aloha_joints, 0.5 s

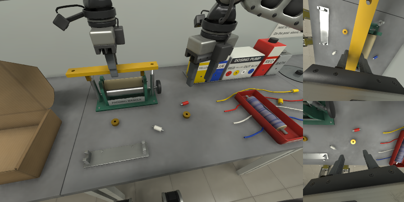R joints 101 50 -81 110 -77 103 -133, 398 -196 187, 0 0 -100, 27 -96 0, 57. L joints 113 20 -98 84 112 -93 155, 462 57 203, -1 0 -100, 100 3 -1, 32. Torso joints 329. Base. Head -8 46. Camera 120 -11 403, 69 -10 -72, -14 -99 0
[1.973, 0.346, -1.712, 1.459, 1.952, -1.616, 2.698, 0.29, 1.761, 0.866, -1.417, 1.925, -1.341, 1.804, -2.322, 0.52, 0.329, 0.000, 0.000, 0.000, -0.138, 0.803]

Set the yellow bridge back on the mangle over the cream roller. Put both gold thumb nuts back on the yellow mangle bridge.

[1.871, 0.187, -1.760, 1.099, 1.895, -1.590, 2.490, 0.14, 1.761, 0.878, -1.413, 1.936, -1.342, 1.805, -2.343, 0.52, 0.327, 0.000, 0.000, 0.000, -0.139, 0.802]
